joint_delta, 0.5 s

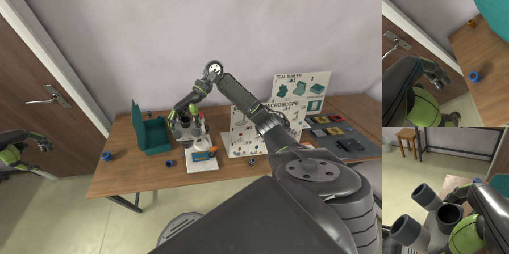R joints 47 46 -27 105 109 -95 -4, 370 -167 311, -50 23 -83, 41 91 1, 80, tips 14 -5 124, 23 90 126, 5 91 126, -10 43 56, -22 42 51. L joints 102 72 -91 119 78 -65 34, 465 266 327, 1 0 -100, -96 29 -1, 46, tips 16 -16 124, 23 -77 125, 6 -77 126, -10 -40 66, -22 -39 59. Torso joints 463. Base. Head -28 48. Camera 93 -40 669, 58 -31 -75, -48 -88 0

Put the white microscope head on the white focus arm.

R507496497500499499507486t504530502i499475498m500478495r500500500l501500500 L499504500498502503495501t500501500i500499501m500499500r500501499l500499499 B490418529
